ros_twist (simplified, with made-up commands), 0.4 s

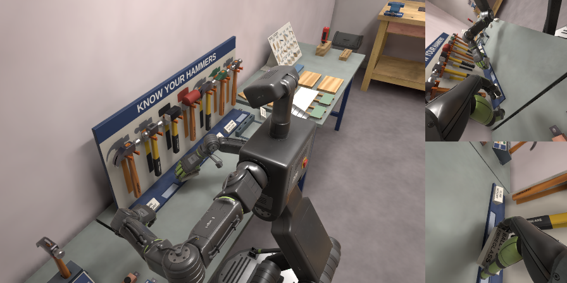R 460 -41 75, 34 -16 -93, 39 92 -2, 95, tips 15 -12 123, 21 99 125, 4 98 125, -12 98 122, -28 89 109. L 358 372 200, 34 0 -94, 0 100 0, 29, tips 15 -25 124, 24 -69 125, 6 -69 125, -9 -40 66, -21 -39 59. Base. Camera -265 850 1186, 43 -66 -62, -85 -53 -2

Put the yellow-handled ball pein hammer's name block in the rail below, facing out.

right_twist: {linear: {x: 0.067, y: 0.181, z: -0.013}, angular: {x: 0.00, y: -0.05, z: 0.91}}
right_gripper: {position: 0.080}
right_thumb: {thumb_x: 0.000, thumb_y: 0.000, thumb_z: 0.000}
right_index: {index_x: 0.000, index_y: 0.000, index_z: 0.000}
right_middle: {middle_x: 0.000, middle_y: 0.000, middle_z: 0.000}
right_ring: {ring_x: 0.000, ring_y: 0.000, ring_z: 0.000}
right_little: {little_x: 0.000, little_y: 0.000, little_z: 0.000}
left_twist: {linear: {x: 0.000, y: 0.000, z: 0.000}, angular: {x: 0.00, y: 0.00, z: 0.00}}
left_gripper: {position: 0.029}
left_thumb: {thumb_x: 0.000, thumb_y: 0.000, thumb_z: 0.000}
left_index: {index_x: 0.000, index_y: 0.000, index_z: 0.000}
left_middle: {middle_x: 0.000, middle_y: 0.000, middle_z: 0.000}
left_ring: {ring_x: 0.000, ring_y: 0.000, ring_z: 0.000}
left_little: {little_x: 0.000, little_y: 0.000, little_z: 0.000}
cmd_vel: {linear: {x: 0.000, y: 0.000}, angular: {z: 0.000}}
